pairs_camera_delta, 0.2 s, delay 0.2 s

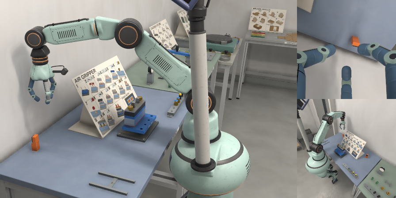R -423 -4 1304, -1 91 41, -45 36 -82, 42, tips 0 -29 146, 25 15 146, -25 15 146. Base. Camera 768, 3 -91 -41

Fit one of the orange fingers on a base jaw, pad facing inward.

position x=-48 y=+84 z=+10 rotation rx=+0.2 ry=-13.2 rz=-5.3 grip=-1 thumb thumb_x=+0 thumb_y=+0 thumb_z=+0 index index_x=+0 index_y=+0 index_z=+0 middle middle_x=+0 middle_y=+0 middle_z=+0 | base forward=+0 left=+0 turn_left=+0.0
